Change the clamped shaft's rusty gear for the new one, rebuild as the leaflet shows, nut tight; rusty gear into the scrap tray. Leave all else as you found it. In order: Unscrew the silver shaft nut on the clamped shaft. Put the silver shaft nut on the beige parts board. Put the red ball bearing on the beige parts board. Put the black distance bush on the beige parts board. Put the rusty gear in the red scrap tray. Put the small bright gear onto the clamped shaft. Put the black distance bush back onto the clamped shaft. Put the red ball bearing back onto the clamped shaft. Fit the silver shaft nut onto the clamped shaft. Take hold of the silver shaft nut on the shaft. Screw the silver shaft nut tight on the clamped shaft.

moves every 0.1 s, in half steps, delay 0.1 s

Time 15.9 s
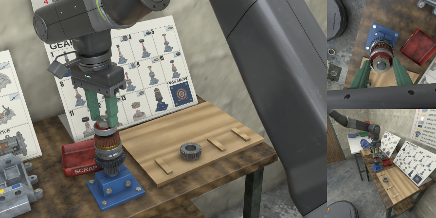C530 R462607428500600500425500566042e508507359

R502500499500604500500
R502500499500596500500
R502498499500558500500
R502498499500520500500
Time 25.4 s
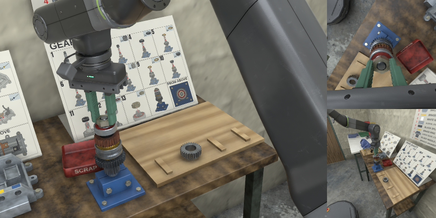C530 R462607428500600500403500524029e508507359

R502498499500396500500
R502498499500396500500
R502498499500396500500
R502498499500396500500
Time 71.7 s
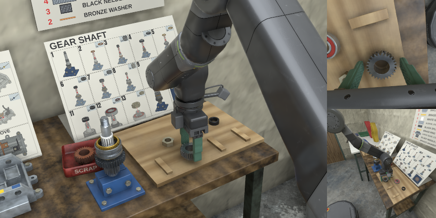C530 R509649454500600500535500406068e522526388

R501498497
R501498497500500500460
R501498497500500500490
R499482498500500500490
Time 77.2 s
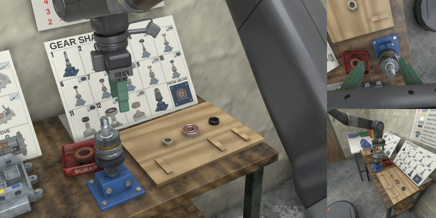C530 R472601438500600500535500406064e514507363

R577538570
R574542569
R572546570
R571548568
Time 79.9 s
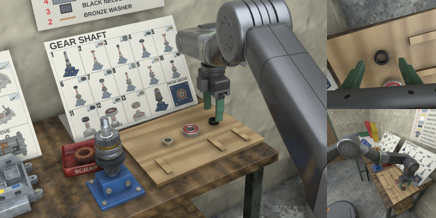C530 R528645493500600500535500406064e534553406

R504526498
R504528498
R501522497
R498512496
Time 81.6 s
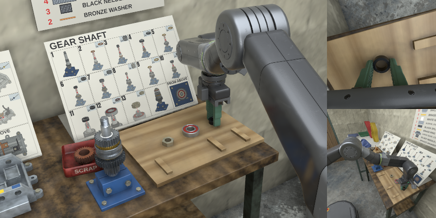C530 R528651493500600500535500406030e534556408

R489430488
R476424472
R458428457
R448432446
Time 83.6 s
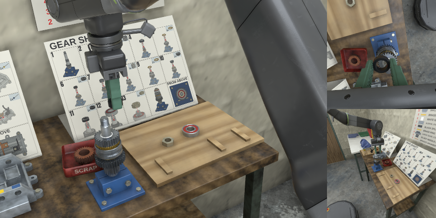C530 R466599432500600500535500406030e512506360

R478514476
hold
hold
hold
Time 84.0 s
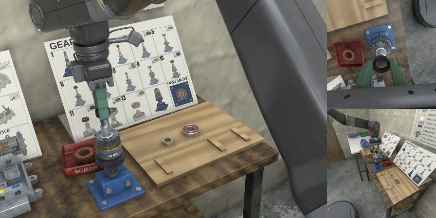C530 R461602428500600500535500406030e509506357

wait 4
R504500500
hold
R502498499
hold
R502500499
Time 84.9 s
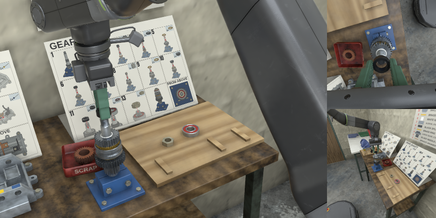C530 R462602428500600500535500406030e510506358

R502508499
R501516497
R499520498
R500522500
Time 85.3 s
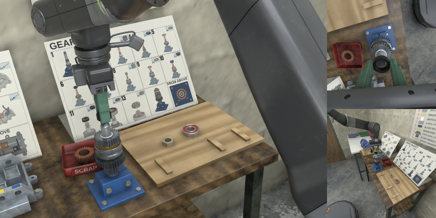C530 R462605428500600500535500406030e509506358

R502522499
R504522498
R504522498
R502522499
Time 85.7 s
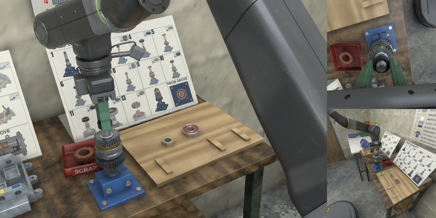C530 R462610428500600500535500406030e508508359

R502520499
R502518499
R501512497
hold
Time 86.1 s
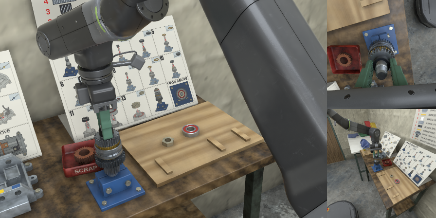C530 R462615428500600500535500406030e506510361

hold
R502502499500500500535
hold
hold
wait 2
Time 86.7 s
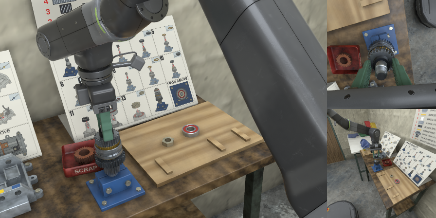C530 R461615428500600500535500406050e506510361

hold
R504484498
R502462499
R502442499
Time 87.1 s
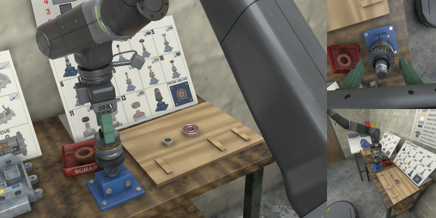C530 R462613428500600500535500406065e506510360

R502432499
R512442509
R528466526
R544496544
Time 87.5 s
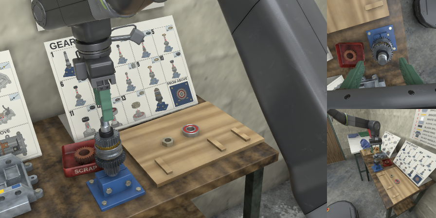C530 R463600429500600500535500406065e510506358

R558518562
R565532570
R567542569
R563548566
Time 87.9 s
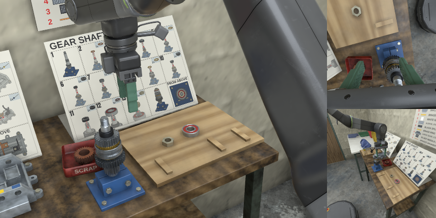C530 R476605443500600500535500406065e514509366

R562552564
R561554562
R561556562
R559558563
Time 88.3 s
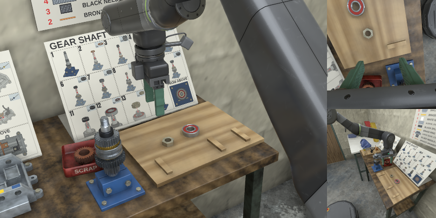C530 R489617458500600500535500406065e517517378

R558560562
R557560560
R556562558
R551562552
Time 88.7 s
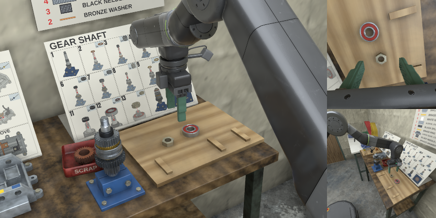C530 R502631472500600499535500406065e521529390

R543560545
R531548531
R514530513
R503512501
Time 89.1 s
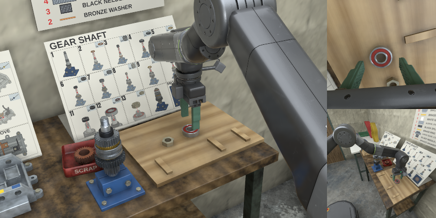C530 R511644481500600499535499406065e525542399

hold
R499500498
hold
hold
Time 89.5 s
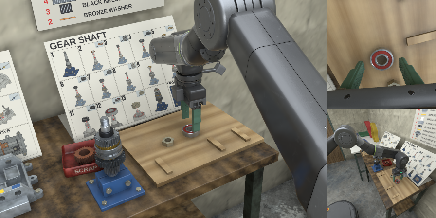C530 R510645482500600500535500406065e525544400

hold
hold
R498498496
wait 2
R501498497
hold
R501500497
R501512497
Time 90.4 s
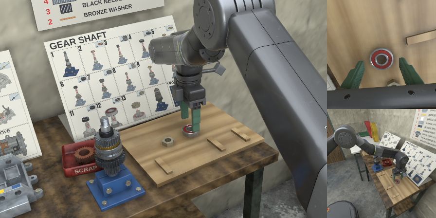C530 R510645481500600500535500406065e524544400

R503526496
R504530498
R502522499
R499510498
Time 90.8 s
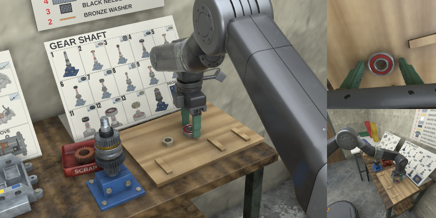C530 R511650481500600500535500406065e524546401

hold
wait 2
R501498497500500500460
R501498497500500500460
R501498497500500500460
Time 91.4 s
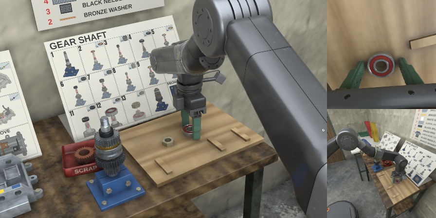C530 R511651481500600500535500406065e524547401

R499498498500500500460
R499498498500500500490
R499498498500500500490
R501482497500500500490
R501450497
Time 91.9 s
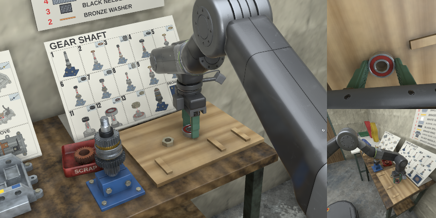C530 R511651481500600500535500406049e524547401

R493420490
R480404476
R466402462
R456410449
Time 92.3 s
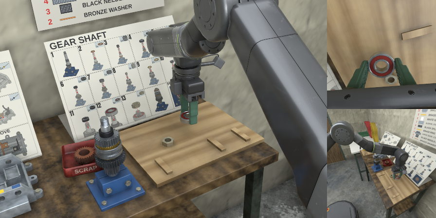C530 R509636479500600500534500406049e524537396

R448420442
R443426437
R442432434500500500500
R440438430
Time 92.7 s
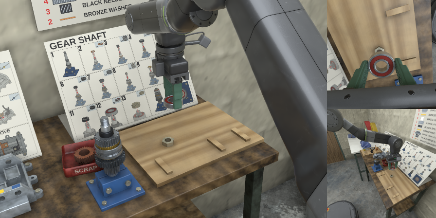C530 R497618467500600500535500406049e521522385

R437444430
R436448428
R434454424
R433458422
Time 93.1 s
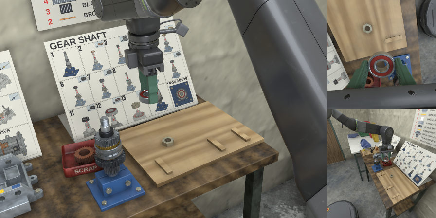C530 R483606451500600500535500406049e517512372

R430468422
R431480423
R442494434
R460508451
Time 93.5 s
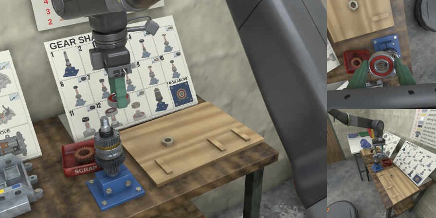C530 R468599434500600500535500406049e512506360

R479514473
R493508490
hold
hold
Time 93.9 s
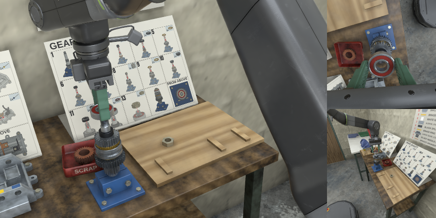C530 R461601428500600500534500406049e510505357

hold
hold
R504498500
hold
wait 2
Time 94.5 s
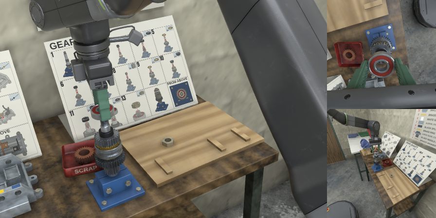C530 R462601428500600500535500406049e510505357

R502508499
R502518499
R502522499
R502520499
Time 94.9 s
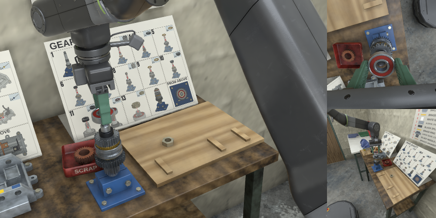C530 R462604428500600500535500406049e509506358

R502520499
R502520499
R502520499
R504520498
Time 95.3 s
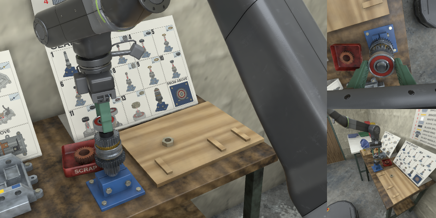C530 R462609428500600500535500406049e508508359

hold
R502500499
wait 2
R502502499500500500513
hold
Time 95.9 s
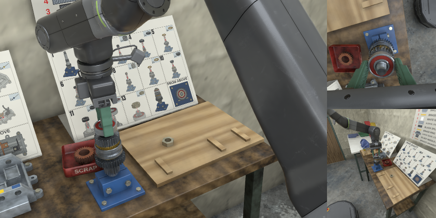C530 R462611428500600500535500406049e507509360

hold
hold
R501488497
R501472497
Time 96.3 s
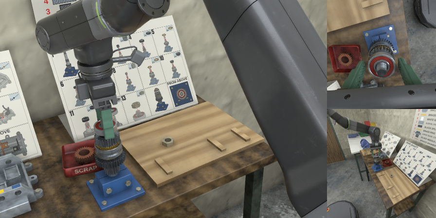C530 R462612428500600500535500406062e507509360

R502456499
R504444500
R508448507
R518462520
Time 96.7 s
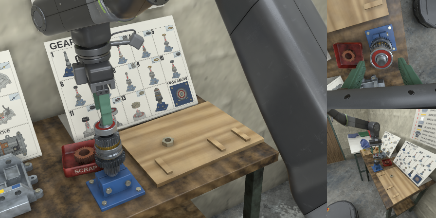C530 R462602428500600500535500406062e509506358

R532490537
R545518553
R551540561
R552552563
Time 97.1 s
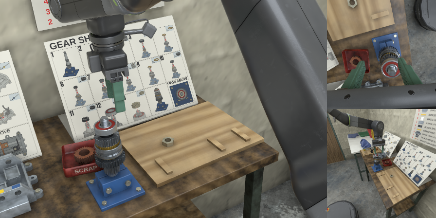C530 R469602438500600500535500406062e512507362

R550562559
R547568558
R547570557
R546572555
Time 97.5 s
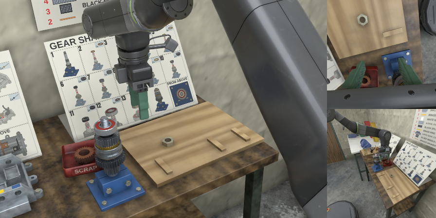C530 R480616452500600500535500406062e513516374

R544572551
R542574552
R540572549
R534570541
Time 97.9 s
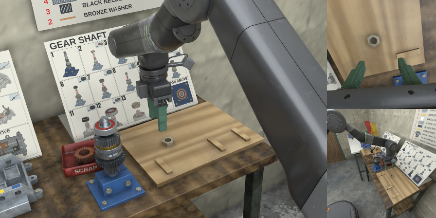C530 R490633464500600500535499406062e515528385

R524556528
R513536511
R504518503
hold
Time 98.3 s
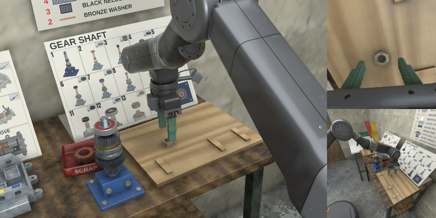C530 R494644469500600500535500406062e516537392

hold
hold
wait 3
R498498496
hold
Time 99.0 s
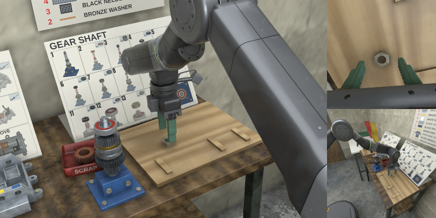C530 R494645469500600500535500406062e516538393

hold
hold
R501514497
R503530496
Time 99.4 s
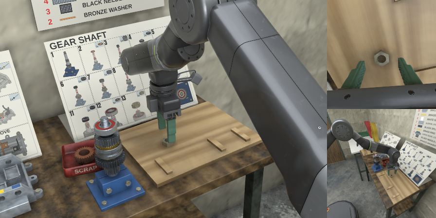C530 R494645469500600500535500406062e515538393

R502530499
R502522499
R501512497
hold
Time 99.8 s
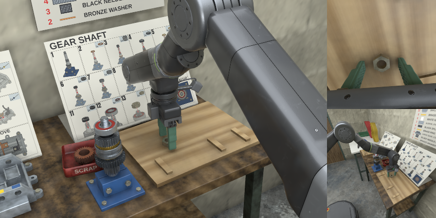C530 R494651469500600500535500406062e515541394

hold
R499498498500500500460
R502498499500500500460
R502498499500500500460
hold
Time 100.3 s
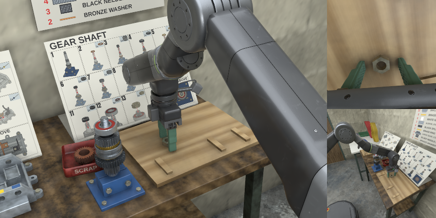C530 R494651469500600500535500406062e515541394

R499498498500500500460
R499498498500500500461
R501498497
hold
R501496497
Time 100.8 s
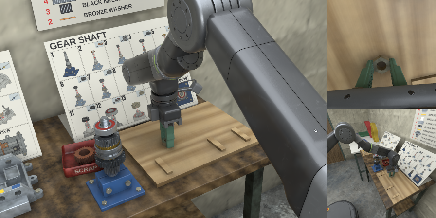C530 R494651469500600500535500406029e515542394

R501486497500496500500
R499474498500490500500
R499460498500490500500
R498446496500490500500
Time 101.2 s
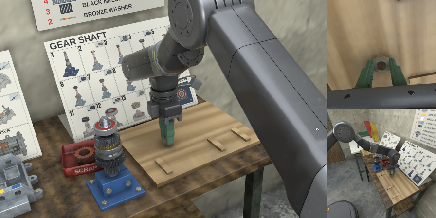C530 R494648469500600500539500408029e515540394

R492424486500488500500
R483408473500488500500
R473406462500490500500
R466412455500490500500
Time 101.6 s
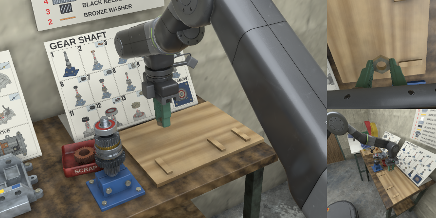C530 R491630465500600500547500412029e516530388

R460418447500488500500
R457424441500488500500
R452430437500490500500
R449434435500490500500
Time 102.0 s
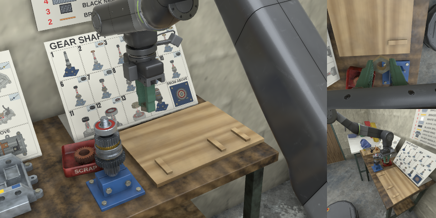C530 R482613453500600501554500416029e515517376

R449442430498488501500
R448450428498488501500
R445462427500490500500
R446478429499490498500
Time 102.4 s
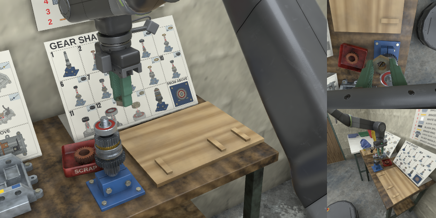C530 R470601438500600500561501421029e513508364

R460498447500488500500
R478514468498490501500
R492512486498494501500
hold
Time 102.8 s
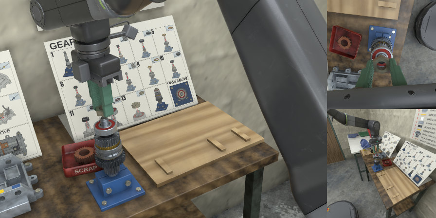C530 R462601428500600500567500426029e510506358

hold
hold
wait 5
R504510498
R504520498
